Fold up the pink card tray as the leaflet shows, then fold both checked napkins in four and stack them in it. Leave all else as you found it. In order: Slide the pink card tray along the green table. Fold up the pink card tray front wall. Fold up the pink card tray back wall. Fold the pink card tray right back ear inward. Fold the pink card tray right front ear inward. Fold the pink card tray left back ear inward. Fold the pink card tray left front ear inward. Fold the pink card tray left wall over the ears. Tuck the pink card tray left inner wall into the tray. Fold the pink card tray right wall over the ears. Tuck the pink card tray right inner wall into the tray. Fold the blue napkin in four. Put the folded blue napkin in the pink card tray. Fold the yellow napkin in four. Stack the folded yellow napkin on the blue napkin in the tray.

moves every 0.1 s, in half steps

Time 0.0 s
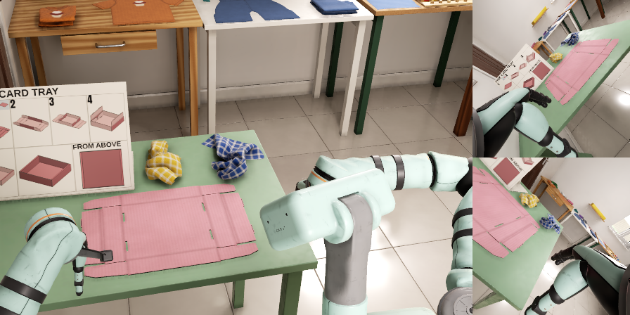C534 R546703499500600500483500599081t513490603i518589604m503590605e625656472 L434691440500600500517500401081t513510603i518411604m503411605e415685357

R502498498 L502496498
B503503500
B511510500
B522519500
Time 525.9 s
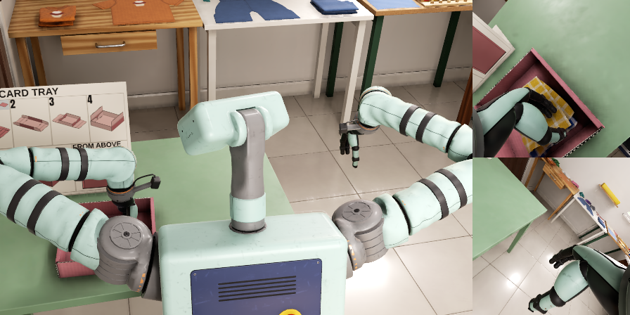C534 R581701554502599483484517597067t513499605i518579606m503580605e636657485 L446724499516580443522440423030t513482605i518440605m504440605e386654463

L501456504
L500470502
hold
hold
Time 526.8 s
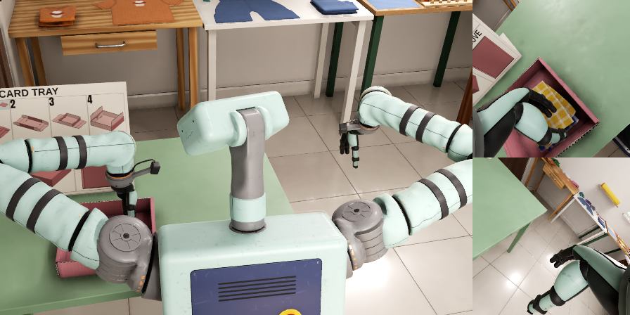C534 R581701554502599483484517597072t512497605i518582606m503581606e636657485 L446716500515580442521440422032t513483605i518438606m503438605e387651461

L521456507504508501500t500517500i500484500m500484500
L530454512506512501500t500518500i500483500m500483500
L536454515508516501500t500517498i500485499m500483500
Rm500501500 L542456514510518501500i500490498m500489500
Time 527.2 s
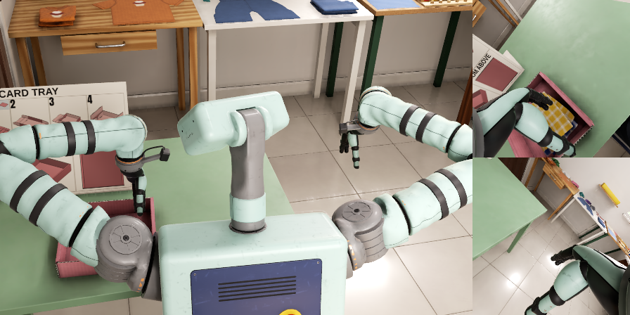C534 R581701554502599483484517597081t512490603i518588605m503589606e636657485 L452705504508583446513445418078t513506605i518415606m503416606e390646465

L549456515512520500500
L553460515512520500500
L555466515512520500500
L557472516514522498500
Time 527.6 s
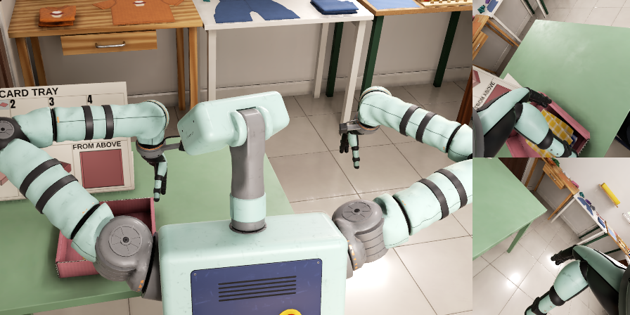C534 R581701554502599483484517597081t512490603i518588605m503590606e636657485 L464697508499588453500453412081t513511603i518413605m503411605e397641473

L558476514514524498500e535480536
L557480514514522498500e535482534
L554484513512522498500
L552488509510520497500
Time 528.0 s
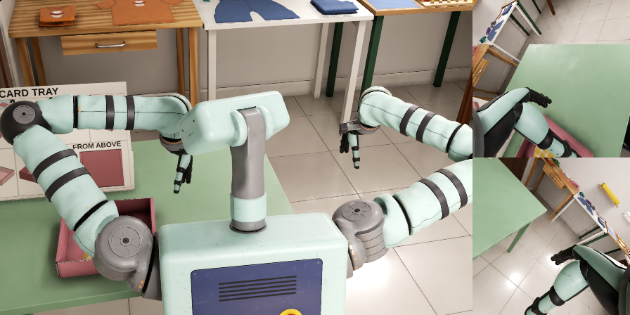C534 R581701554502599483484517597081t512490603i518588605m503590606e636657485 L477693512492592463484462409081t513511603i518412605m503411605e406636481

L547492508510516497500
L541494506510514497500
L533494504508514497500
L518496500504510497500
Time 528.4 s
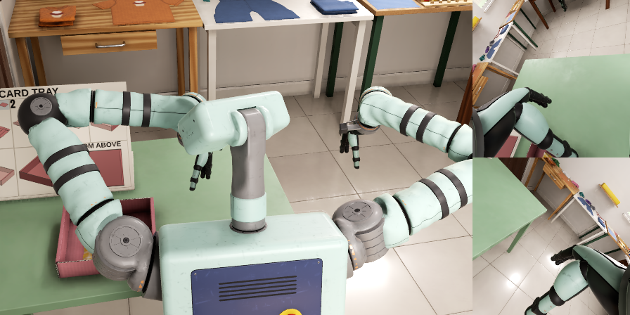C534 R581701554502599483484517597081t512490603i518588605m503590606e636657485 L486692514490595469472468410081t513511603i518412605m503411605e412635486

hold
L498498498
hold
hold
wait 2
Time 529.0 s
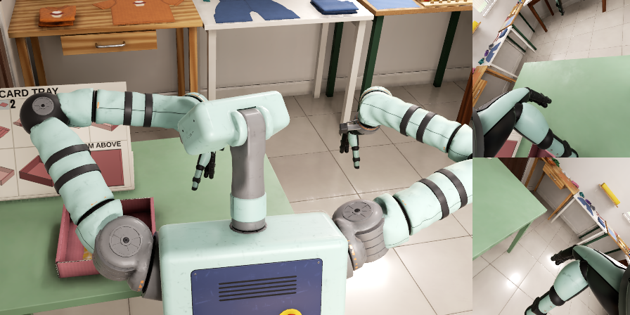C534 R581701554502599483484517597081t512490603i518588605m503590606e636657485 L487692514490595470470468410081t513511603i518412605m503411605e412636487

hold
hold
L495496497
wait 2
L500498498
hold
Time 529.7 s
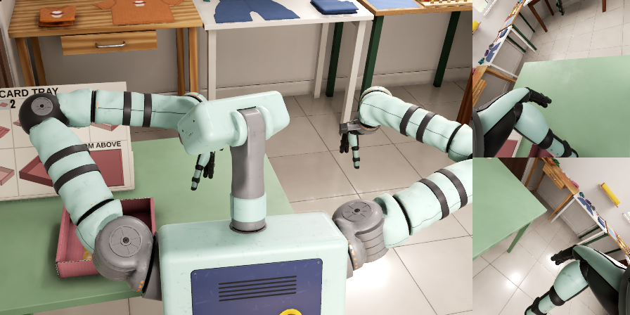C534 R581701554502599483484517597081t512490603i518588605m503590606e636657485 L487692514490595470470468410081t513511603i518412605m503411605e412636487

hold
hold
hold
hold
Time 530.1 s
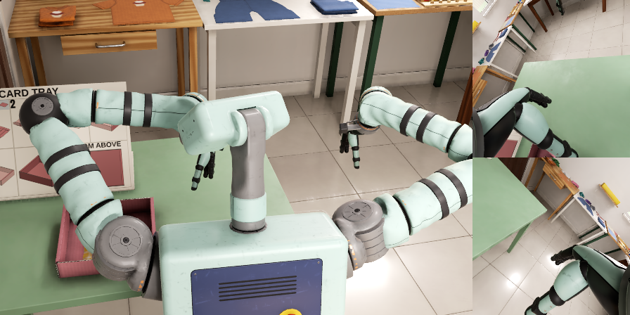C534 R581701554502599483484517597081t512490603i518588605m503590606e636657485 L487692514490595470470468410081t513511603i518412605m503411605e412636487

hold
hold
hold
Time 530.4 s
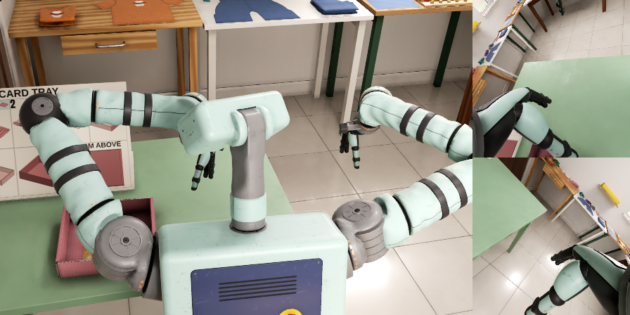C534 R581701554502599483484517597081t512490603i518588605m503590606e636657485 L487692514490595470470468410081t513511603i518412605m503411605e412636487

hold
hold
hold
hold
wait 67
done
